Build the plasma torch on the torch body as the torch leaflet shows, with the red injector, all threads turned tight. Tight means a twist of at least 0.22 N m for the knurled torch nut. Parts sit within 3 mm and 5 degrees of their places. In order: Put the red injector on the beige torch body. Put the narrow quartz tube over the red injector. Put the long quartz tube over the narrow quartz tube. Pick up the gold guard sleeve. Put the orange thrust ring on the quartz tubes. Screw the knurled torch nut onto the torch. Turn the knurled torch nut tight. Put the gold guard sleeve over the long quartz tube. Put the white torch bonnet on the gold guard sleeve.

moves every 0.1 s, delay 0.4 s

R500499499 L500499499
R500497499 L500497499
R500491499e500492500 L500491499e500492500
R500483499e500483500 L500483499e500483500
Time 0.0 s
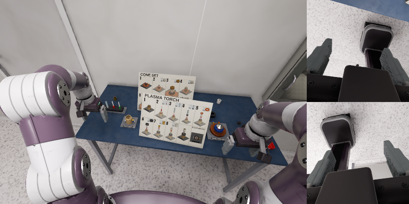C544 R580630312500600501600500491094e551535261 L426636356500600499600500492094e443544298

R500477499e500478499 L500476499e500478500
R500474499e499479498 L500474498e500478498
R500474499e499479498 L500475498e500478498
R500478498e500479500 L500478499e500479500
R500480498e500479501 L500479499e500480500
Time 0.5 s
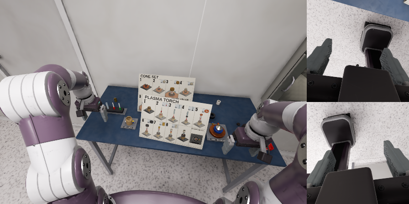C544 R580629312500600500600500491094e551536261 L426635356500600499600500492094e443546298

R500480499e500479501 L500479499e500480500
R500478499e500479500 L500478499e500479500
R500479499e500479501 L500479499e500479501
R500484499e502479503 L500484499e499481502
R500492499e502487503 L500492499e500488502
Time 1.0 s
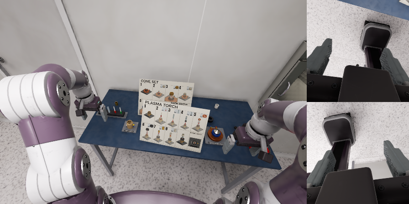C544 R580628312500600500600500491094e551535261 L426634356500600499600500492094e443544297

hold
hold
hold
hold
B501500501
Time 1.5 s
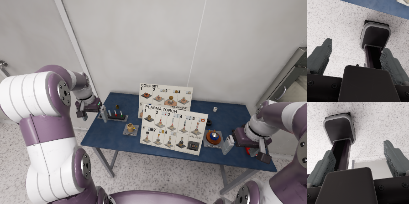C544 R580630312500600500600500491094e551535262 L426636356500600499600500492094e443545298

B507499503
B516498507
L501500502 B526497512
B534495517
B543494520
B550494523
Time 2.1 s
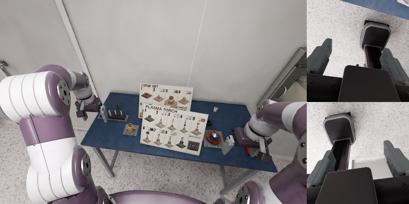C544 R580630312500600501600500491094e551535263 L426635356500600499600500492094e443544299

B555494526
B559493529
B562493530
B564493531
B565492530
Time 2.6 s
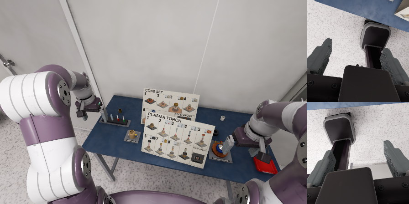C544 R580630312500600501600500492094e551535262 L426635356500600499600500492094e443544299

B563492530
B560493529
B555494526
B550494523
B543495520
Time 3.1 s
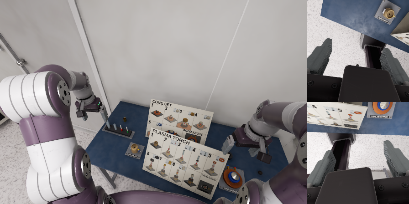C544 R580630312500600500600500491094e551535262 L426636356500600499600500492094e443544298

B535495517
B526496513
B517498508
R500499496 B508499504
hold
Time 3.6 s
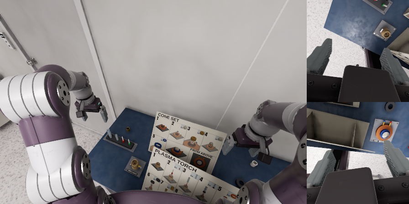C544 R580630311500600500600500491094e551535260 L426636355500600499600500492094e443544297

hold
hold
hold
hold
hold
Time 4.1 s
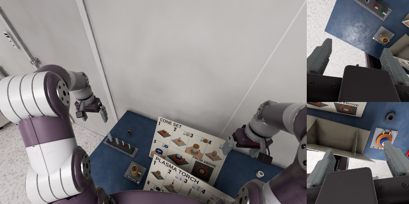C544 R580630311500600500600500491094e551535260 L426636355500600499600500492094e443544296

hold
hold
L504500490500501500495
L509502483500502500483
L516510476500504500500
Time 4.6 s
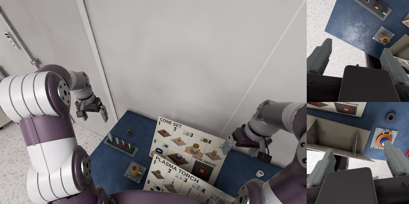C544 R580630311500600500600500491094e551535261 L426636356500600499600500492094e443544298

L521519472500506500488
L522531478500507500500
L520540488500506500487
L516545500500506499500
L513546509501507499488
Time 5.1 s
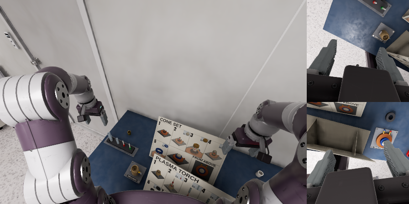C544 R581630312500600500600500491094e551535261 L430638350500600499599500489077e445543294

L511546514501507500500
L510546516501506500496
L509545518501506500500
L508545520501507500500
L507544522501507500500
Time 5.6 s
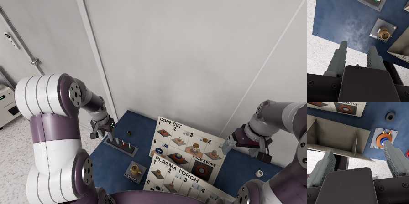C544 R580630312500600501600500491094e551535262 L439659346500600499597500477040e447548303

L505543522501506499500
L504540522501506499500
L503535521502505500500
L502525515502504500500
L501514509
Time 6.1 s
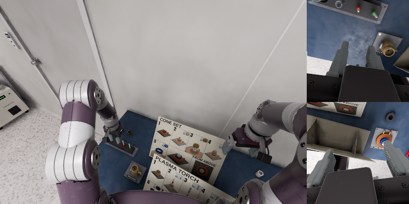C544 R580630312500600501600500491094e551535261 L444684356500600499594500465036e448566322

L501506504501501500500
L500501501
hold
hold
hold
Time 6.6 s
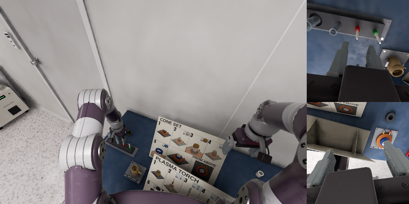C544 R580630311500600500600500491094e551535261 L446700364500600499590499457036e448581331

hold
hold
hold
L500498499
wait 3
L500505501
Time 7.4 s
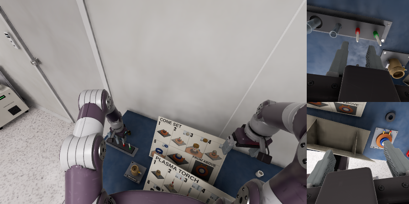C544 R580630311500600500600500491094e551535261 L446701365500600500590500457036e448582332

L500512502500500500486
L500520502
L500525500
L500522499
L500515499
L500508499
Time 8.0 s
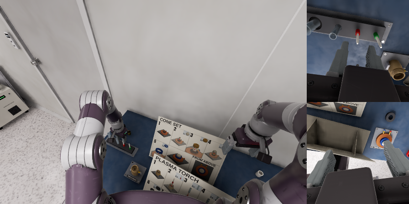C544 R580630311500600500600500491094e551535261 L446702366500600500590500457036e448584333

hold
L500500499
L500499499501500500478
hold
L499499499500500500500
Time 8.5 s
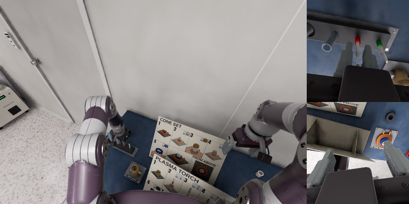C544 R580630311500600500600500491094e551535261 L446713366500600500590500457022e448592336

hold
hold
hold
L500490499
L501480498
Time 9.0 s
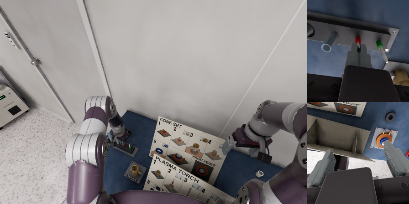C544 R580630311500600500600500491094e551535261 L446713366500600500590500457005e448592336

L504472492
L509470484
L516471472
L521474461
L524479455
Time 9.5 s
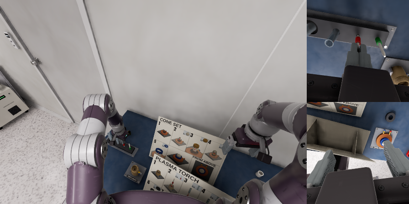C544 R580630311500600500600500491094e551535261 L446708365500600500590500457004e448589335

L526483453
L526488452
L526492452
L524499456
Re500500499 L521505462e522499499
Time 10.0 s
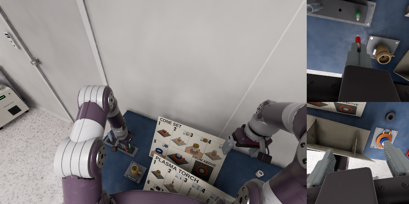C544 R580630311500600500600500491094e551535261 L456694348500600501590501457004e454572325

L513510476e516506507
L505512489e509510509
L501508497e503507506
Le500503502
hold
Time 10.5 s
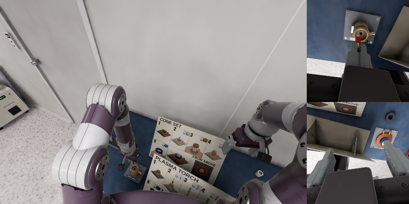C544 R580630312500600500600500491094e551535262 L468693327500600500590500457004e465566319

hold
hold
L500501499
L500503500
L499505500
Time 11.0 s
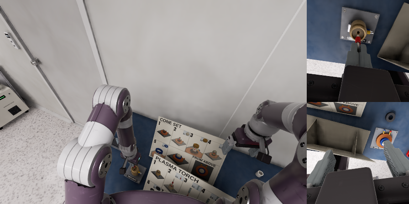C544 R580630312500600500600500491094e551535262 L469696325500600500590500457004e468569321

L499505499
L500505499
L500504499
L499504499
L499504499
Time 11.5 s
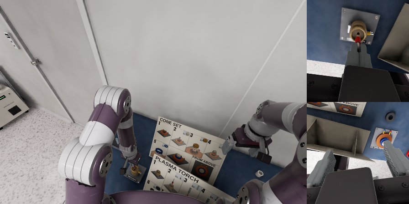C544 R580630312500600500600500491094e551535261 L469698325500600500590500457004e468570321

L500505499
L500504499
L500503499
L499502499
L499501499
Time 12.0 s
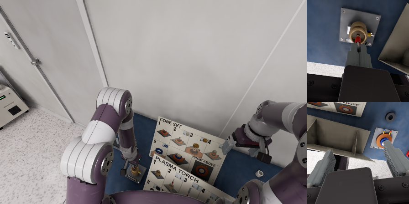C544 R580630312500600500600500491094e551535262 L469701325500600500590500457004e468573323

L499501499
L500502499
hold
L500503500
L499504500
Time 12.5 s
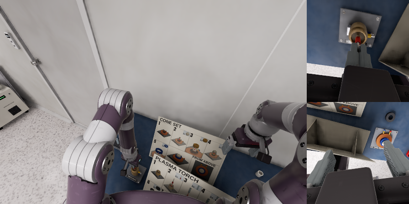C544 R580630312500600500600500491094e551535262 L469702325500600500590500457004e469575324

L499504499
L500503499
L500504499
L500504500
L499503500
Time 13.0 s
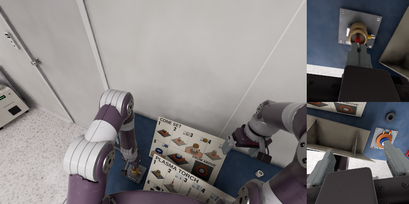C544 R580630312500600500600500491094e551535262 L469704325500600500590500457004e469577325

hold
L500502499
L500503499
L499499500
hold
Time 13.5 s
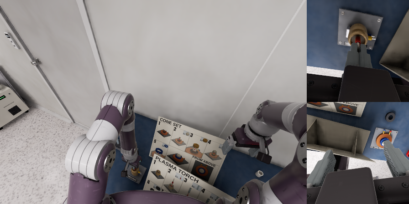C544 R580630312500600500600500491094e551535262 L469706325500600500590500457004e469579326

hold
L500500499
hold
hold
L500499500500500500526
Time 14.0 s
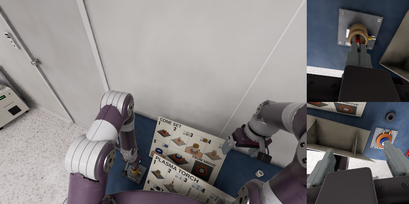C544 R580630312500600500600500491094e551535262 L469706325500600500590500457004e469579326

hold
hold
L499500499
L499498498
L499489498
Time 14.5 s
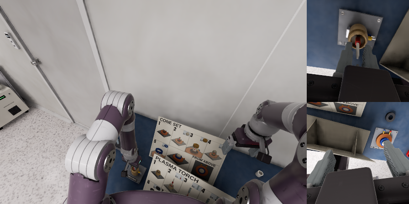C544 R580630312500600500600500491094e551535262 L469706325500600500590500457022e469579326

L499479499500500500504
L497471502
L493470507500500500506
L484478520
L475489532500500500505
L469500539
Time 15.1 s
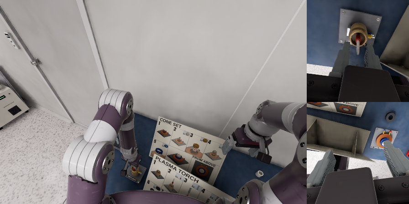C544 R580630312500600500600500491094e551535261 L469702325500600500590500457032e469574324

L467507542500500500503
L467511543
L467513541
L468515540
L468516540
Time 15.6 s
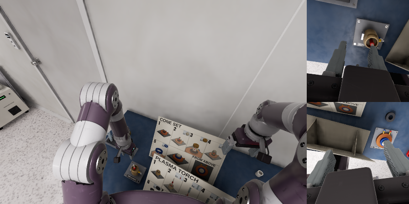C544 R580630312500600501600500491094e551535262 L460693338500600500590500457043e458567323

L470516538
L474515533
L481511524
L488507514
L495503506
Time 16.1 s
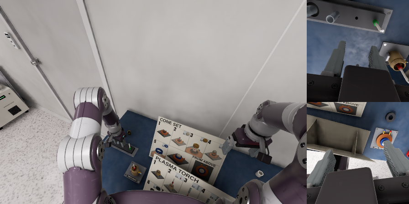C544 R580630311500600501600500491094e551535261 L443700360501600500590499457046e446579331

hold
hold
L500499499
L500500499
L499505500
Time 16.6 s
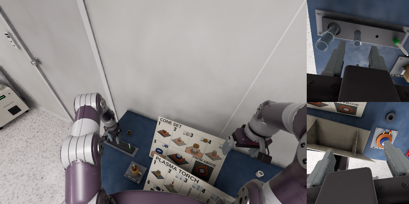C544 R580630311500600500600500491094e551535261 L434706371501600500590499457046e441589335

L499512501500500500486
L500519501
L500522500
L500520499
L500514498
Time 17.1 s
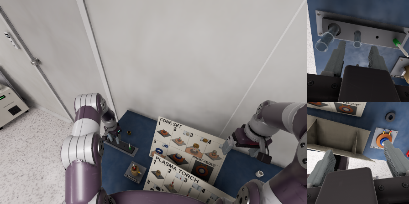C544 R580630311500600500600500491094e551535261 L434706372500600501590500457046e440590335

L501507498
L500502499
hold
L500499499
L500499499500500500468
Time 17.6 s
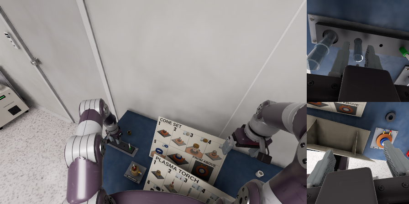C544 R580630311500600500600500491094e551535261 L434717372500600500590500457032e440599338

hold
hold
hold
hold
hold
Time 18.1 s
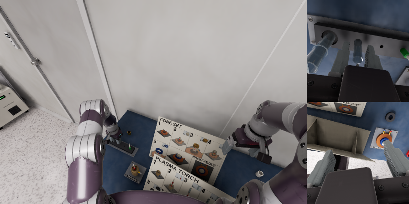C544 R580630311500600500600500491094e551535261 L434718372500600500590500457023e440599338

L500489499
L501477498
L506465493
L511459484
L518459474
L524464466
L529470461
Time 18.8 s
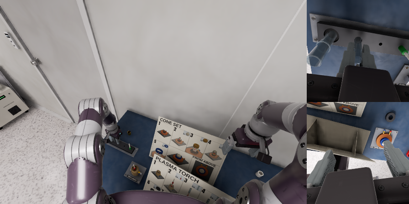C544 R580630311500600500600500491094e551535261 L434713372500600501590500457015e440595337

L530473459
L531476458
L532480456
L532483455
L532486455
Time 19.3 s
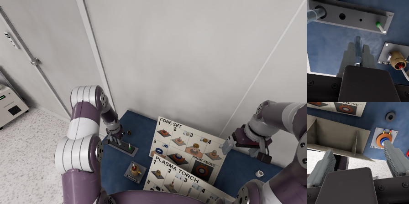C544 R580630311500600500600500491094e551535261 L444694358500600501590501457015e447573328

L530493458
L526500464
L517506476
L508510488
L502508496
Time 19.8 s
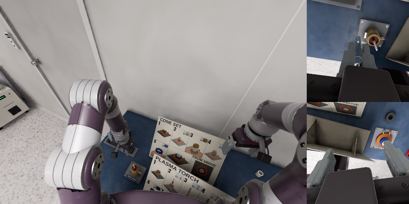C544 R580630312500600500600500491094e551535262 L461684336500600501590501457015e459559315

hold
hold
hold
L500499499
L500501499
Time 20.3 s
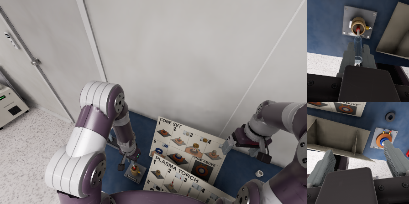C544 R580630312500600500600500491094e551535262 L469686325500600500590500457015e466560313

L500503500
L500505500
L500505499
Re499500500 L499505499e502504508
L499505499e502504508
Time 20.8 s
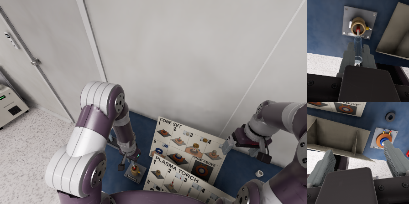C544 R580630312500600500600500491094e551535262 L469687325500600500590500457015e466560313

L500505499e501505506
L500505499e502505504
L500505499
L499505499
L499505499
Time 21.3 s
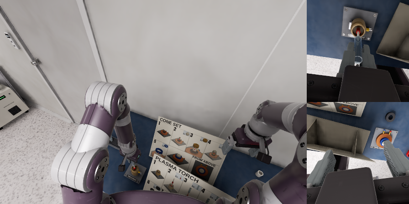C544 R580630312500600500600500491094e551535262 L469690326500600500590500457015e467563316

L499505499
L500505499
L500505499
L500504499
L499504499
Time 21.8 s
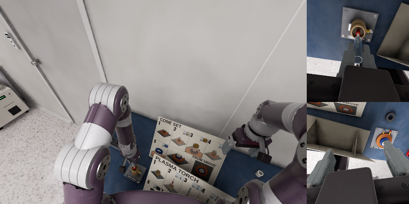C544 R580630312500600500600500491094e551535262 L469693326500600500590500457015e467566319

L499505499
L500505499
L500505499
L499505499
L499505499
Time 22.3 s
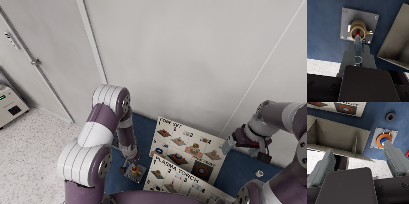C544 R580630312500600500600500491094e551535262 L469696325500600500590500457015e468569321

L500505499
L500504499
L499503499
L499502499
L500502499
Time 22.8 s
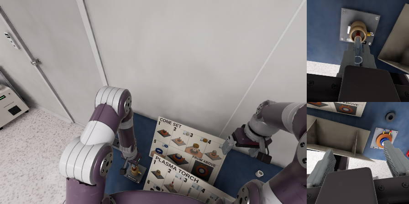C544 R580630312500600500600500491094e551535262 L469699325500600500590500457015e468572322

L500503500
L500504500
L499504499
L499504499
L499504499
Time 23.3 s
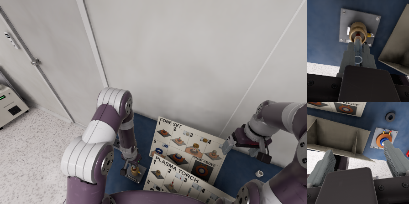C544 R580630312500600500600500491094e551535262 L469701325500600500590500457015e469574324

L500505499
L500505499
L500504499
L499503499
L499502499
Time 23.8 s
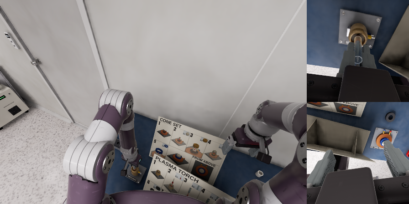C544 R580630312500600500600500491094e551535262 L469704326500600500590500457015e469576325

L500501499
L500501499
L500502499
L500503499
L500499499
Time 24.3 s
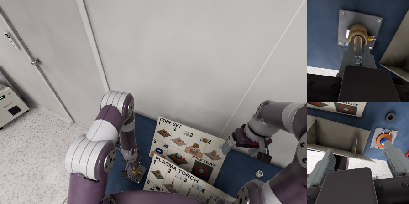C544 R580630312500600500600500491094e551535262 L469706325500600500590500457015e469579326

hold
L499500500
hold
hold
hold
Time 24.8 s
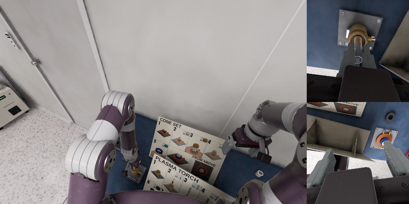C544 R580630312500600500600500491094e551535262 L469706326500600500590500457015e469579326

L500499499500500500525
hold
hold
hold
L499497499
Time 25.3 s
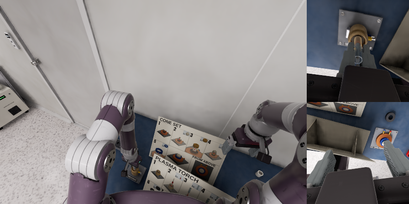C544 R580630312500600500600500491094e551535262 L469706326500600500590500457015e469579326

L499488499
L499478500
L497470501500500500503
L492469507500500500505
Re500500501 L481475518e478480487
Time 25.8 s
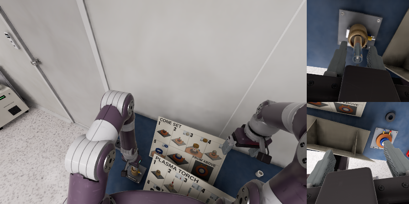C544 R580630312500600500600500491094e551535262 L469706325500600500590500457040e469578326

L471484529e471491496
L464493537e470499505
L462499540500500500505e471507511
L461503540e473511513
L462505539e475515514
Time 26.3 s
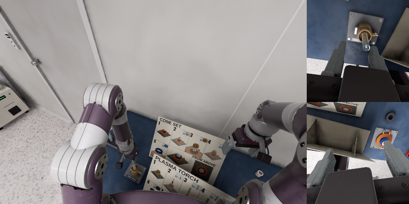C544 R580630312500600500600500491094e551535262 L463691332500600501590500457045e463566319

L462506539
L462508538
L462509538
L463510538
L465510536
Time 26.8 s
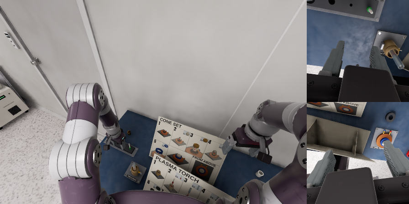C544 R580630311500600500600500491094e551535261 L444692352501600500590499457050e448569324

L470509531
L479506522
L487504513
hold
L499500500
